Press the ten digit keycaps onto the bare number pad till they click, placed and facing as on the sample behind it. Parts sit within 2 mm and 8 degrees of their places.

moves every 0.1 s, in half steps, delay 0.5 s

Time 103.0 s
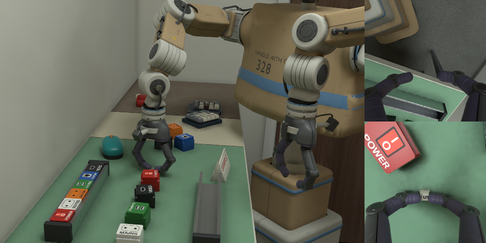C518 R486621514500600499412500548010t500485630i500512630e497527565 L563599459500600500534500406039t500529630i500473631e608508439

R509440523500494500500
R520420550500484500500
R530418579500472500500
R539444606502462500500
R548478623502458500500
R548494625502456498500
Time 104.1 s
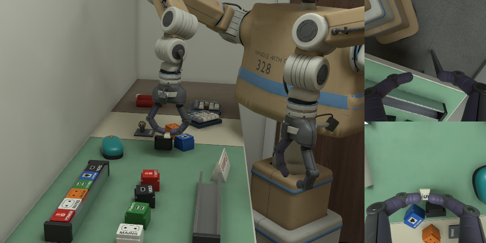C518 R496604540499600499402499518010t500486630i500512631e487508586 L563599459500600500534500406039t500529630i500473631e608508439

R502498502502500500500
hold
hold
B496497500
B490491498
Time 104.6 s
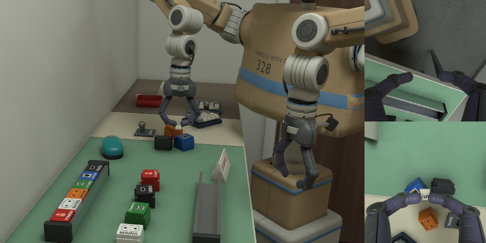C518 R502604555500600499400500499010t500486630i500512631e483506598 L563599459500600500534500406039t500529630i500473631e608508438

B482484497
B475477496
B468472494
B462467493
B458463493
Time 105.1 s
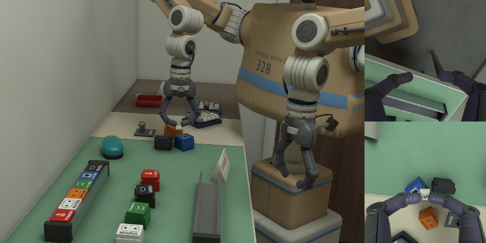C518 R503604557500600500400500499010t500486630i500512631e484506601 L563599461500600500533500406039t500529630i500473631e609508441

B453459492
B451457491
B449455491
B449455491
R500498504 B451457491
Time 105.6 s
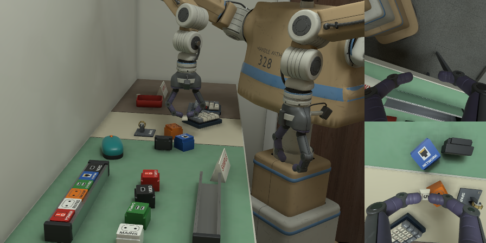C518 R508604582500600500400500502010t500486630i500512631e490505626 L567599485500600500531500405039t500529630i500473631e612508464

B452457491
B455460492
B460465493
B465469494
B472474495
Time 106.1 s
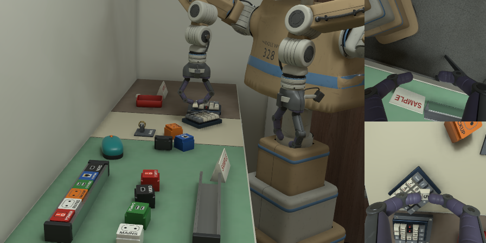C518 R518604620500600500400500505010t500486630i500512631e501506664 L572599521500600500528500404039t500529630i500473631e617508497

B478480496
B485487497
B492494499
hold
hold
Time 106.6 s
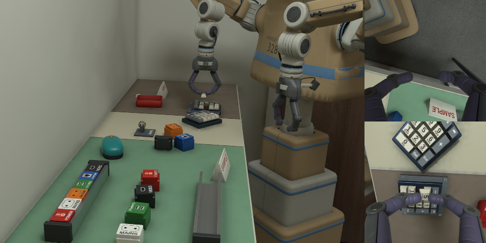C518 R525604647500600499400500507010t500486630i500512631e509506689 L577598546500600500526500403039t500529630i500473631e621508520

hold
hold
hold
hold
hold
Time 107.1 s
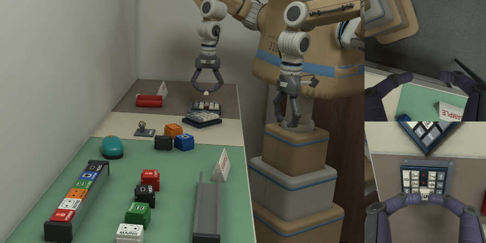C518 R527604654500600500400500508010t500486630i500512631e512506698 L579599553500600500525500403039t500529630i500473631e623509529

R504512500
R508528499500502500500
R506538501
R504540503
R502532504
